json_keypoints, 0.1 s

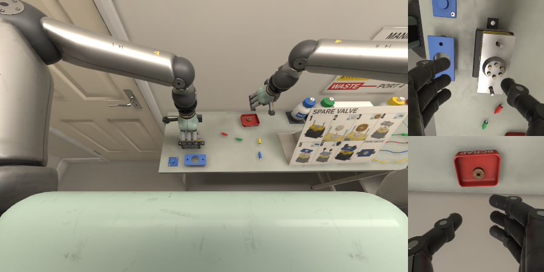R 598 -276 169, 36 -3 -93, -9 99 -6, 35, tips 0 -27 145, 23 25 146, 0 26 147, -23 25 146. L 435 60 145, -3 0 -100, 100 1 -3, 64, tips 0 42 145, 23 -40 147, 0 -40 147, -23 -40 146. Base. Head 0 60. Camera 123 -1 680, 50 0 -87, 0 -100 0
{"right": {"points": [554.5, -272.5, 280.9, 600.2, -303.3, 170.7, 595.1, -248.2, 167.2], "thumb": [0.0, -27.1, 145.1], "index": [23.0, 25.2, 146.1], "middle": [0.0, 26.0, 147.0], "ring": [-23.0, 24.6, 146.2]}, "left": {"points": [438.7, 59.9, 264.9, 477.5, 61.0, 143.8, 393.3, 59.8, 146.1], "thumb": [0.0, 41.7, 144.6], "index": [23.0, -40.4, 146.6], "middle": [0.0, -40.2, 146.7], "ring": [-23.0, -40.4, 146.4]}, "base": [0.0, 0.0, 0.000], "head": [0.000, 1.048]}

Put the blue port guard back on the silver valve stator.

{"right": {"points": [554.1, -272.5, 280.8, 599.8, -303.4, 170.7, 594.8, -248.3, 167.1], "thumb": [0.0, -27.2, 145.1], "index": [23.0, 25.3, 146.0], "middle": [0.0, 26.3, 147.4], "ring": [-23.0, 24.9, 146.3]}, "left": {"points": [389.3, 47.5, 261.5, 431.3, 48.8, 140.1, 339.9, 47.6, 142.9], "thumb": [0.0, 45.0, 144.6], "index": [23.0, -43.3, 146.5], "middle": [0.0, -43.1, 146.6], "ring": [-23.0, -43.3, 146.4]}, "base": [-0.1, 0.0, 0.000], "head": [-0.002, 1.046]}
